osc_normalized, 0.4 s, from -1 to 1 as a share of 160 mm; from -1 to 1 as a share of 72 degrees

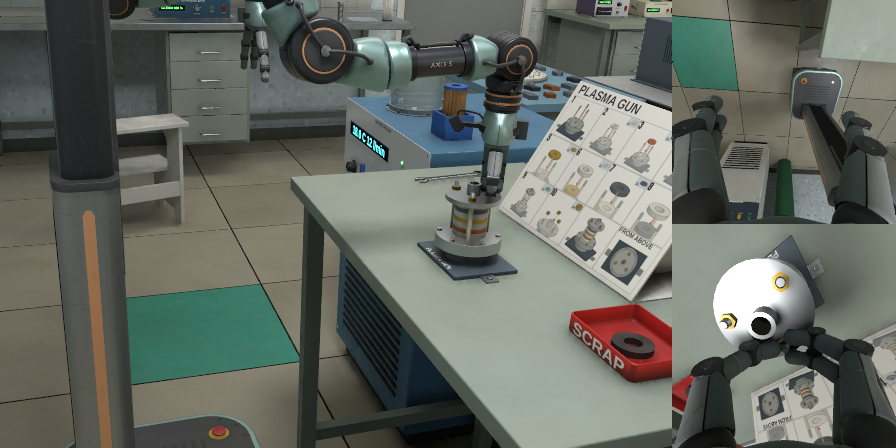R 536 -307 120, 0 1 -100, 53 85 0, 2, tips 0 -11 129, 12 8 130, -12 8 130. L 276 291 225, 0 0 -100, 0 -100 0, 126, tips 0 75 145, 12 -74 147, -12 -74 147. Base. Camera -148 -1393 554, 32 87 -37, 94 -33 4

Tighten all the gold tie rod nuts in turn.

[0.000, 0.000, 0.000, 0.000, -0.004, -0.004, 0.92, 0.000, -0.094, 0.053, 0.000, 0.081, 0.044, 0.000, 0.083, 0.042, 0.000, -0.002, 0.000, 0.000, 0.000, 0.000, -1.00, 0.000, 0.000, 0.000, 0.000, 0.000, 0.000, 0.000, 0.000, 0.000, 0.000, 0.000, 0.000]
